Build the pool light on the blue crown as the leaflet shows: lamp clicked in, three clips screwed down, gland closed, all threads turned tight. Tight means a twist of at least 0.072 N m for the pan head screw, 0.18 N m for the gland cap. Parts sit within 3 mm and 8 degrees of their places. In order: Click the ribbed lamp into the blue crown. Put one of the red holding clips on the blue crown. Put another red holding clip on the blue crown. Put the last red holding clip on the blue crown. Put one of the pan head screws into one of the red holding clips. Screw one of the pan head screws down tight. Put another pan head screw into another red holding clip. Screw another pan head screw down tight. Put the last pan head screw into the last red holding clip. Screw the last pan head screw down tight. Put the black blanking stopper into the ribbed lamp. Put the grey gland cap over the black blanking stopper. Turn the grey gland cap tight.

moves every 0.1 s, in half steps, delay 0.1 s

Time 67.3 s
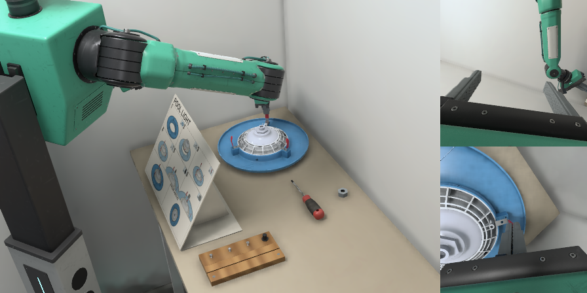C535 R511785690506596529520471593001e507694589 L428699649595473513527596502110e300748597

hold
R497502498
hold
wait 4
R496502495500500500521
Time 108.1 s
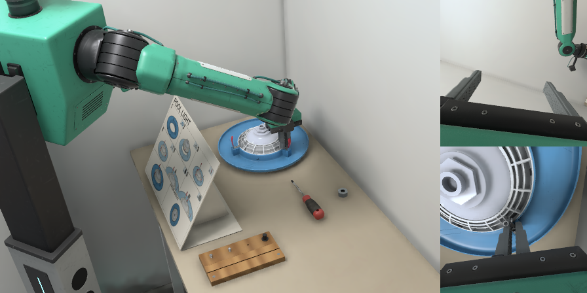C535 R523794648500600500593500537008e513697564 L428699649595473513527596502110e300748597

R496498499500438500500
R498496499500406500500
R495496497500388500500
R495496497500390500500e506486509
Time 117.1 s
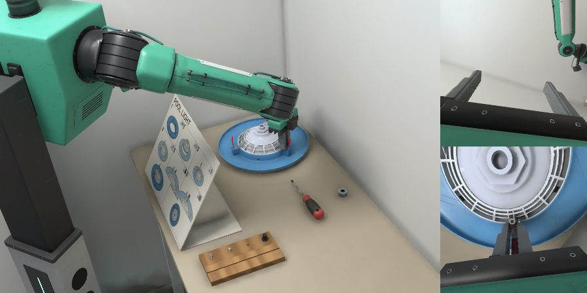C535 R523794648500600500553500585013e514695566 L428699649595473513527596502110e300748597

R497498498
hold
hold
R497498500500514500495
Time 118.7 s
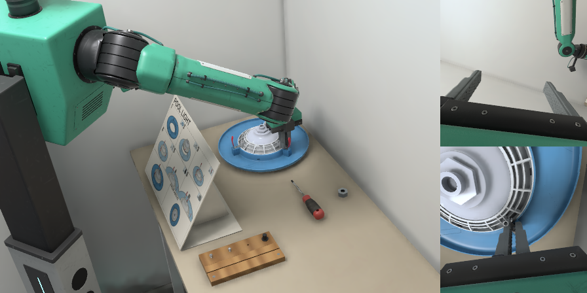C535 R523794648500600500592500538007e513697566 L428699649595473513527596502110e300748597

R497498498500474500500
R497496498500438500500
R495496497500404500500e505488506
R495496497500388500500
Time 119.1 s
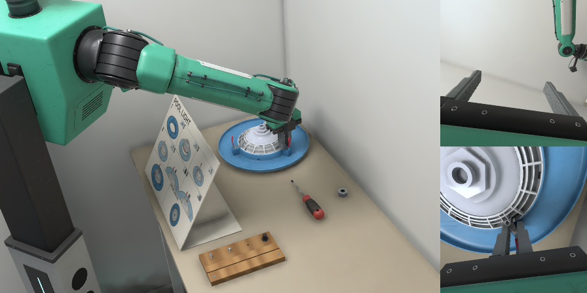C535 R523794648500600500582500558013e513697566 L428699649595473513527596502110e300748597

R497496498500392500500
R497498498500430500500
R496498499500472500500
hold
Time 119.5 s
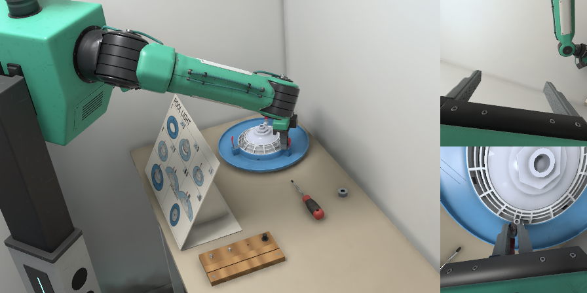C535 R523794648500600500526500597013e514694566 L428699649595473513527596502110e300748597

hold
R498496499500514500494
R498496499500532500500
R499498502500566500500e496504502
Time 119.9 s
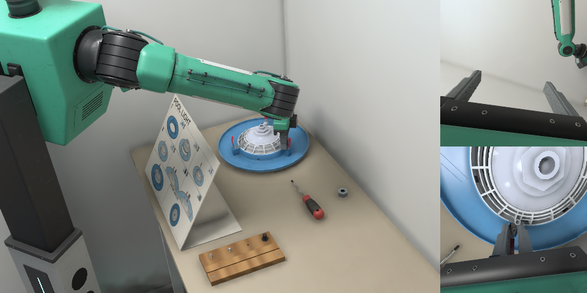C535 R522794648500600500526500596008e514695566 L428699649595473513527596502110e300748597

R499498502500596500500
R499498502500608500500
R500498500501604498500e496510502
R500498500501566498500
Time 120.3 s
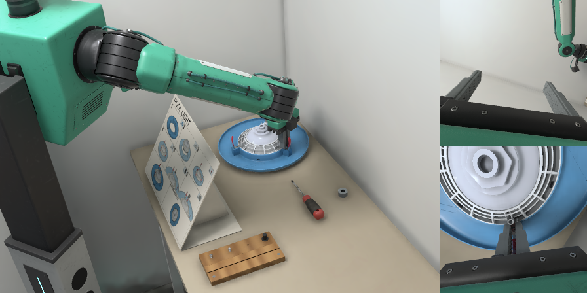C535 R523794649499600500577501564008e513696566 L428699649595473513527596502110e300748597

R498498499500526500500
hold
hold
R498498499500490500505
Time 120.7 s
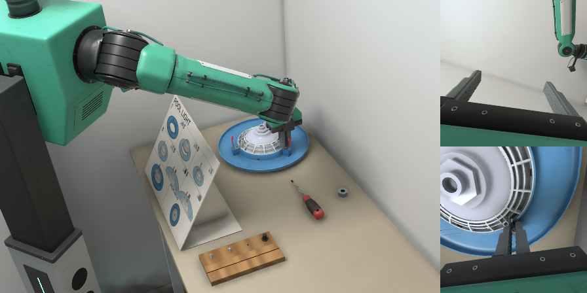C535 R523794649499600500592501538008e513697566 L428699649595473513527596502110e300748597

R497498498500472500500
R496496499500438500500
R496496499500406500500
R497496498500388500500e505486506
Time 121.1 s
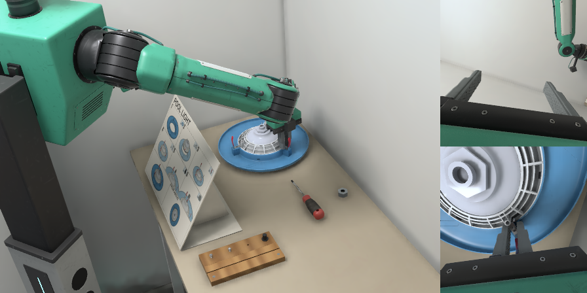C535 R523794649499600500582501558013e513696566 L428699649595473513527596502110e300748597

R496496495500392500500
R497496498500430500500
hold
hold
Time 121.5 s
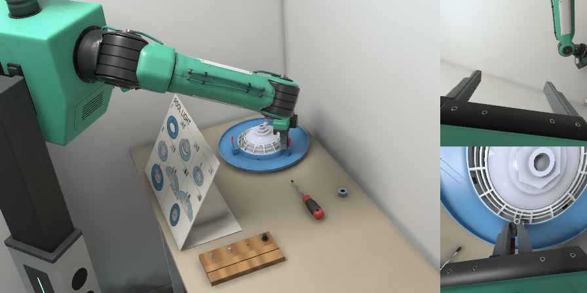C535 R523794648500600500526500597013e514694566 L428699649595473513527596502110e300748597

hold
R497498500500512500495
R497498500501530498500
R497498500501564498500
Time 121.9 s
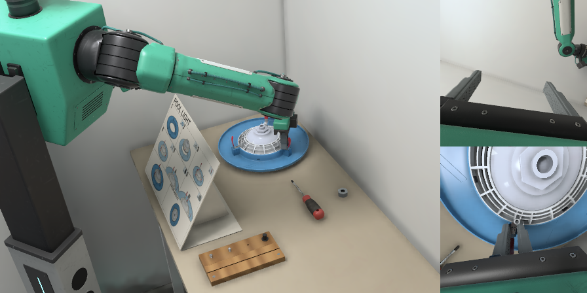C535 R523794648499600500527501596009e514694566 L428699649595473513527596502110e300748597

R499496502500594500500e494508501
R499496502500610500500
R500496500500606500497
R500496500500570500500
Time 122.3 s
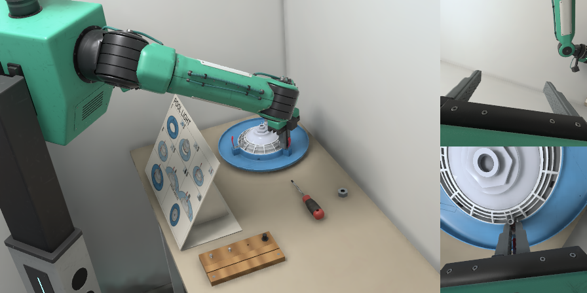C535 R523794649500600500577500564008e513696566 L428699649595473513527596502110e300748597

hold
hold
hold
R497496498501490498506e504494505
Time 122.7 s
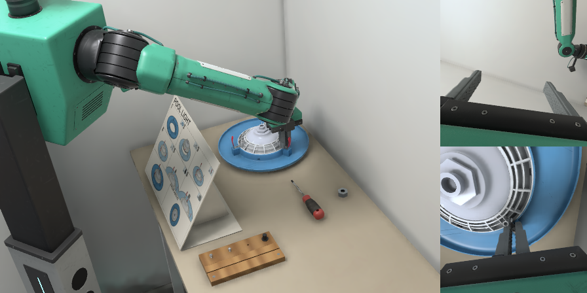C535 R523794649499600500593501538007e513698566 L428699649595473513527596502110e300748597

R497496498501472498500
R496496499500438500500
R494498498500404500500
R494498498500386500500e504488508
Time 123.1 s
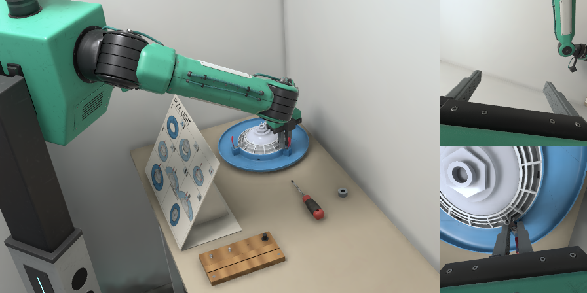C535 R523794649500600500582500557013e513696566 L428699649595473513527596502110e300748597

R495498497500392500500
R497496498500430500500
R497498498500474500500
hold
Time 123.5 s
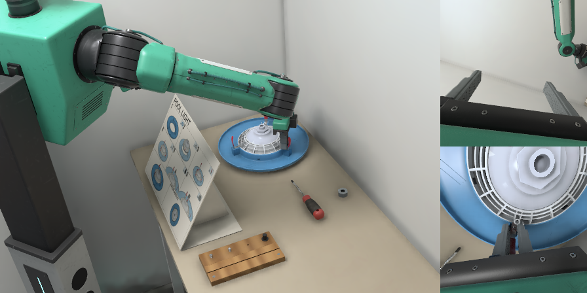C535 R523794648500600500525500597013e514694566 L428699649595473513527596502110e300748597

hold
R497498500500514500494
R497498500500532500500
R499498502500564500500
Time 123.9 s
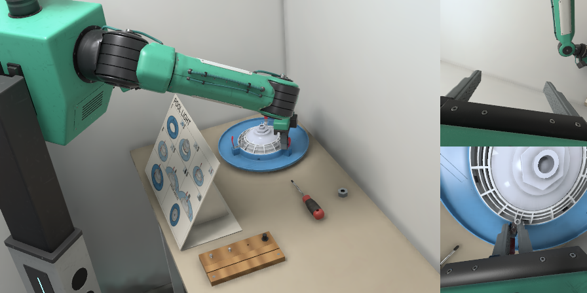C535 R523794648500600500527500596008e514694566 L428699649595473513527596502110e300748597

R499498502500594500500e497508505
R499498502500608500500
R499498502500604500500
R499498502500568500500
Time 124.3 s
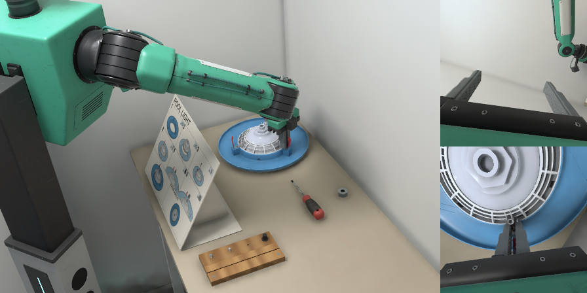C535 R523794649499600500577500564008e514696566 L428699649595473513527596502110e300748597

hold
hold
hold
R496496499501490498505
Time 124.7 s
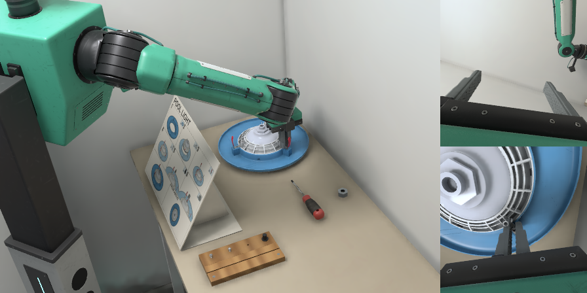C535 R523794649499600500592501539008e513697566 L428699648595473513527596502110e300748597

R496496499501474498500
R497498498500438500500e504490508
R497498498500404500500
R497498498500386500500
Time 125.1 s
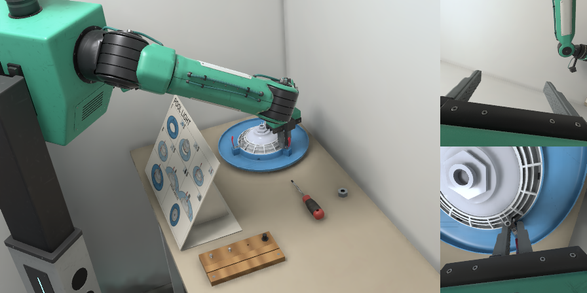C535 R523794649500600500582500558013e513696566 L428699649595473513527596502110e300748597

R495498497500390500500
R495498497500432500500
R497496498500472500500
hold
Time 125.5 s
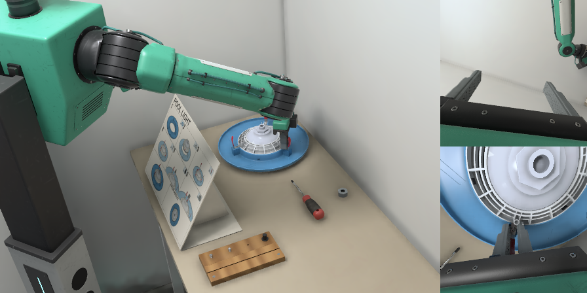C535 R523794649500600500525500597013e514695566 L428699649595473513527596502110e300748597

hold
R498498499500514500495e500496507
R497498500500532500500
R499496502500566500500
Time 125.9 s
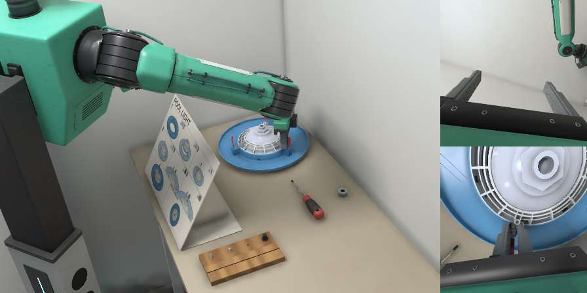C535 R523794648500600500526500597011e514694566 L428699649595473513527596502110e300748597

R499496502500594500500
R500496503500610500500
R499496502500604497497e495508504
R499496502500566497507
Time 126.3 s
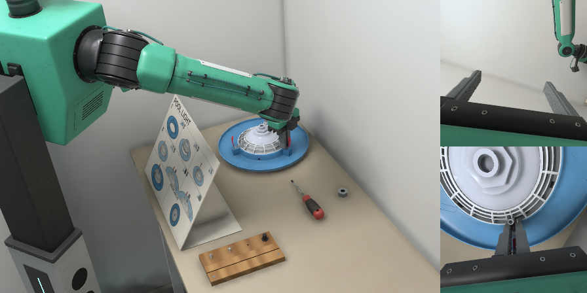C535 R523794649499600500577501564008e513697566 L428699649595473513527596502110e300748597

R497496500500526500500
hold
hold
hold
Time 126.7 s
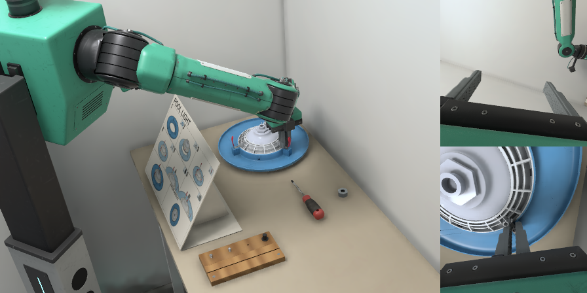C535 R523794649499600500592501539008e513697566 L428699649595473513527596502110e300748597

hold
R496496499501490498510
R496496499501472498505
R496496499500438500500
R498498496499406502500
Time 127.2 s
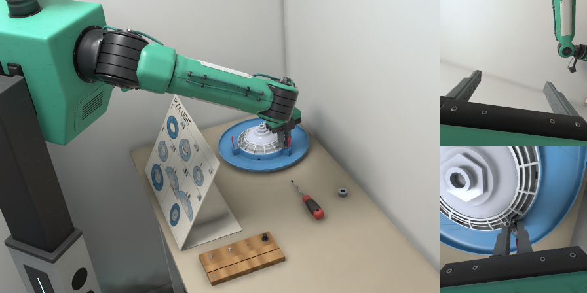C535 R523794649500600500585500552013e513697566 L428699649595473513527596502110e300748597

R498498496500388500500e505488506
R498498496500392500500
R498498496500432500500
hold
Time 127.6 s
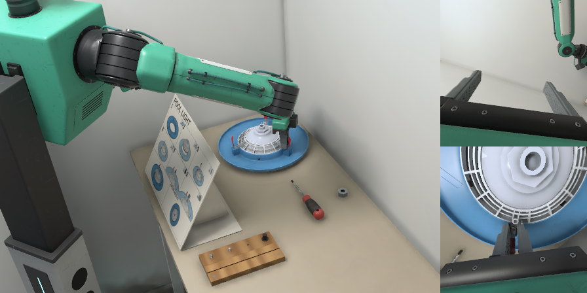C535 R523794649500600500528500596013e514694567 L428699649595473513527596502110e300748597

R496498499500496500500
hold
R497496500500502500495
R498496499500512500500
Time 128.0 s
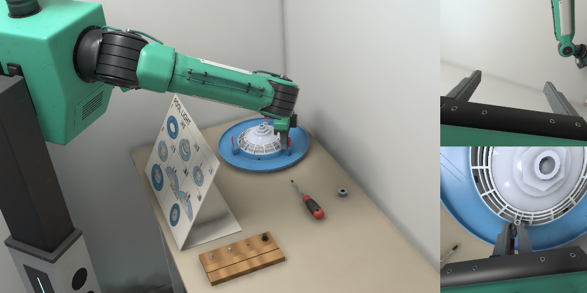C535 R523794649500600500523500597013e514694567 L428699649595473513527596502110e300748597

R498496499500530500500
R499496502500564500500e498504503
R499496502500594500497
R499496502501608498500
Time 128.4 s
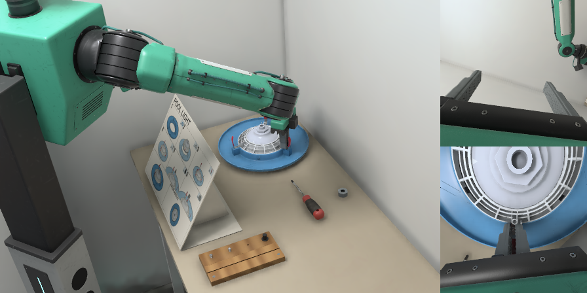C535 R523794649499600500554500584007e514695567 L428699649595473513527596502110e300748597

R500496500500606497500e494510501
R500496500498568499500
R498496499500526500500
hold
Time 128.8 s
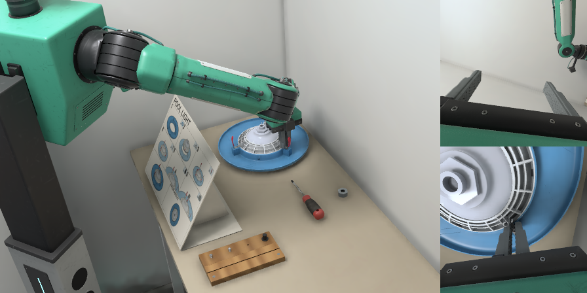C535 R523794649500600499592500539007e513697566 L428699649595473513527596502110e300748597

hold
R498496499500488500506
R497496498500472500500
R497496498500438500500
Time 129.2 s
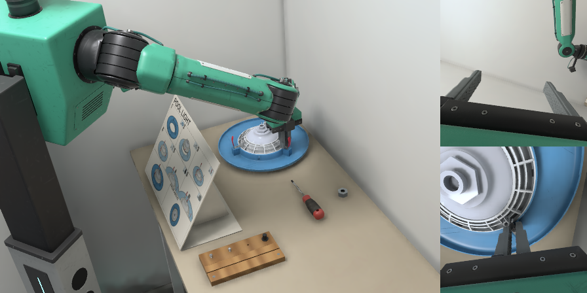C535 R523794649500600500590500544013e513697566 L428699649595473513527596502110e300748597

R494498498500406500500e504490508
R494498498500388500500
R495498497500392500500
R495498497500428500500
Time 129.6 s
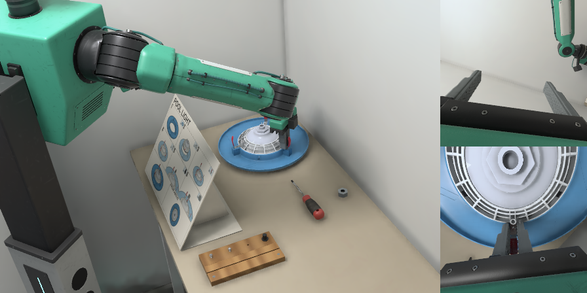C535 R523794649500600500543500590013e514695567 L428699649595473513527596502110e300748597

hold
hold
hold
R497498500500514500495
